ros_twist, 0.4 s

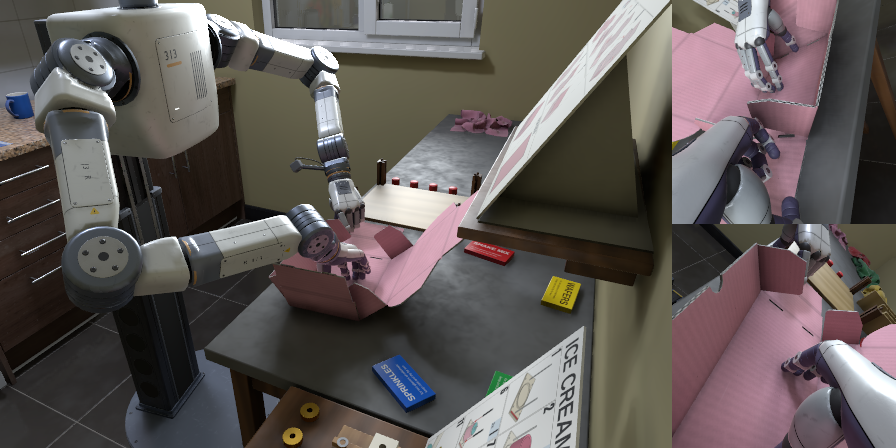R 463 -81 15, 9 2 -100, 16 99 3, 96, tips 15 -14 122, 21 97 127, 4 102 125, -12 103 122, -28 101 104. L 405 137 12, 6 -9 -99, -53 84 -11, 28, tips 16 -17 106, 16 -77 107, 6 -44 74, -10 -40 66, -21 -40 59. Base. Camera 713 -860 602, -27 84 -47, 95 30 -2

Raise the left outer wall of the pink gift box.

right_twist: {linear: {x: 0.000, y: 0.000, z: 0.000}, angular: {x: 0.00, y: 0.00, z: 0.00}}
right_gripper: {position: 0.084}
right_thumb: {thumb_x: 0.000, thumb_y: 0.000, thumb_z: 0.000}
right_index: {index_x: -0.002, index_y: 0.011, index_z: -0.003}
right_middle: {middle_x: 0.001, middle_y: 0.003, middle_z: 0.000}
right_ring: {ring_x: 0.000, ring_y: 0.000, ring_z: 0.000}
right_little: {little_x: 0.000, little_y: 0.000, little_z: 0.000}
left_twist: {linear: {x: 0.000, y: 0.001, z: -0.001}, angular: {x: 0.00, y: -0.01, z: -0.02}}
left_gripper: {position: 0.028}
left_thumb: {thumb_x: 0.000, thumb_y: 0.000, thumb_z: 0.000}
left_index: {index_x: 0.000, index_y: 0.000, index_z: 0.000}
left_middle: {middle_x: 0.000, middle_y: 0.000, middle_z: 0.000}
left_ring: {ring_x: 0.000, ring_y: 0.000, ring_z: 0.000}
left_little: {little_x: 0.000, little_y: 0.000, little_z: 0.000}
cmd_vel: {linear: {x: 0.000, y: 0.000}, angular: {z: 0.000}}
